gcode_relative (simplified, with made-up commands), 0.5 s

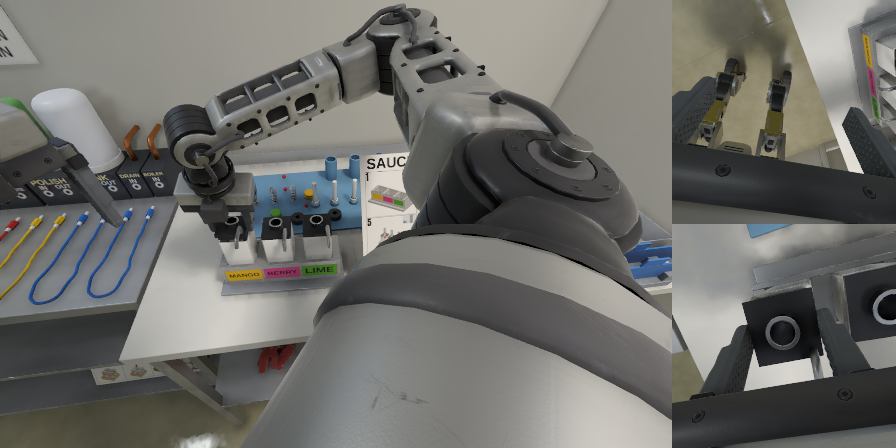R 432 -293 164, 19 -14 -97, -82 -56 -7, 55. L 396 -78 335, 0 0 -100, 0 -100 0, 110. Base. Head -61 46. Camera 80 -70 540, 34 -61 -72, -87 -49 0

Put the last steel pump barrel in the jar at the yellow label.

T1 G91 G1 X-0.2 Y-2.0 Z-8.3 A-4.4 B0.7 C-0.1 S45.3
